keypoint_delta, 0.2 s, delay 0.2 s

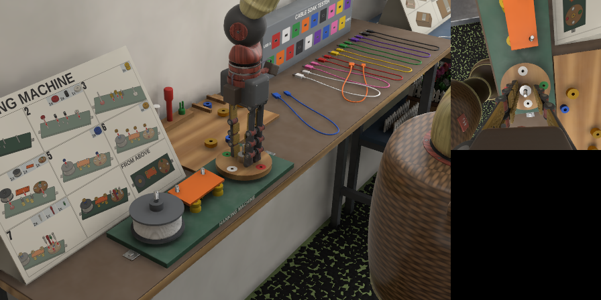R 38 706 1202, 0 100 -1, -74 1 68, 34. Base. Camera 761, 0 51 86, 100 0 0

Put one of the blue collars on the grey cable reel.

R500487501 B500500500
